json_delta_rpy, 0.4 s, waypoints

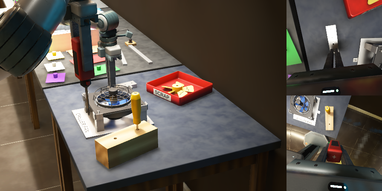R 367 -333 357, 1 0 -100, 17 -99 0, 42. L 594 229 36, 0 0 -100, 12 -99 0, 7. Base. Camera 135 -1433 777, 30 85 -42, 94 -35 -3

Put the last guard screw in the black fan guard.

{"right": {"position": {"x": 0.0, "y": 0.3, "z": 1.2}, "grip": 0.25}, "left": {"position": {"x": 0.7, "y": -10.4, "z": 38.9}, "grip": 0.00}, "base": {"forward": 0.0, "left": -0.1, "turn_left": 0.0}}
